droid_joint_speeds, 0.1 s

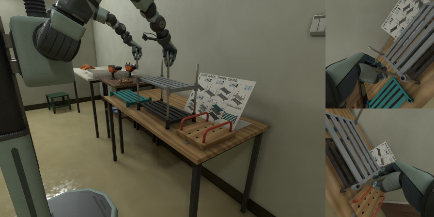R joints 152 12 17 105 14 -12 -15, 559 -162 1061, -1 0 -100, 98 18 -1, 5, tips 13 27 105, 20 45 106, 6 46 105, -8 36 47. L joints 146 20 21 94 22 -15 -25, 598 203 1067, 0 -1 -100, -99 17 0, 5, tips 11 -29 105, 21 -44 105, 6 -47 105, -9 -36 47. Torso joints 726. Base. Camera -52 -865 1147, 60 73 -33, 78 -63 1

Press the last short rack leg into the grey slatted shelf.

[-0.16, -0.03, -0.01, 0.05, -0.01, 0.21, 0.05, 1.00, 0.000, 0.000, 0.000, 0.000, 0.000, 0.000, 0.000, 0.000, 0.000, 0.000, 0.000, 0.000, -0.17, 0.02, -0.03, 0.06, -0.10, 0.20, -0.04, 1.00, 0.000, 0.000, 0.000, 0.000, 0.000, 0.000, 0.000, 0.000, 0.000, 0.000, 0.000, 0.000, 0.000, 0.000, 0.000, 0.00]
